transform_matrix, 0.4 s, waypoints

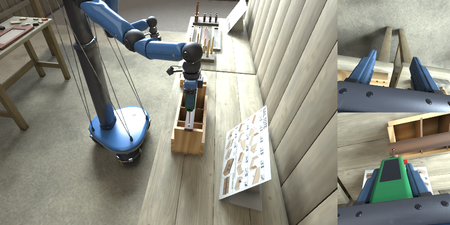R 646 -565 380, 4 -2 -100, 0 100 -2, 46. L 321 241 159, 12 1 -99, 0 100 1, 65. Base. Camera 674 -1278 993, -12 71 -69, 99 17 -1
right matrix: -0.999 -0.001 0.041 0.646 -0.002 1.000 -0.018 -0.565 -0.041 -0.018 -0.999 0.380; gripper: 0.046
left matrix: -0.992 -0.003 0.123 0.321 -0.002 1.000 0.013 0.241 -0.123 0.013 -0.992 0.159; gripper: 0.065
base: 0.000 0.000 0.000

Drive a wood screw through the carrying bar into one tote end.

right matrix: -0.999 0.007 0.032 0.647 0.007 1.000 -0.008 -0.567 -0.032 -0.007 -0.999 0.358; gripper: 0.036
left matrix: -0.993 -0.003 0.120 0.324 -0.001 1.000 0.016 0.238 -0.120 0.016 -0.993 0.159
